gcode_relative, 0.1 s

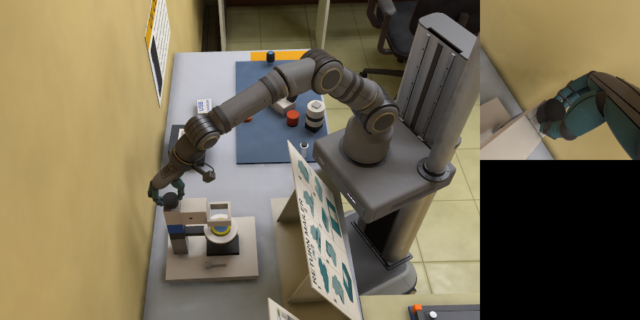R 656 -8 259, -2 1 -100, 98 -18 -2, 31, tips 14 15 105, 18 60 106, 3 58 106. Base. Camera 792 702 1225, -27 -59 -76, -89 45 -3

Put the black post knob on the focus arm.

G91 G1 X-0.2 Y-0.3 Z-1.2 A0.0 B0.0 C0.0 S16.0
